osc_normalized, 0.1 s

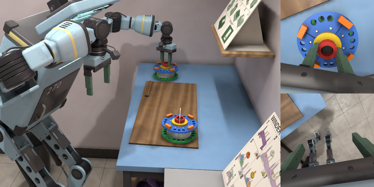R 410 -175 313, 0 0 -100, 0 -100 0, 110. L 332 723 91, 1 0 -100, -97 24 -1, 40. Base. Camera 1046 -1215 841, -38 83 -42, 91 42 0

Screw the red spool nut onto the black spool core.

[0.000, 0.000, 0.000, 0.000, 0.000, 0.000, -1.00, 0.000, 0.000, 0.000, -0.002, 0.002, -0.301, 0.49, 0.000, 0.000, 0.000]
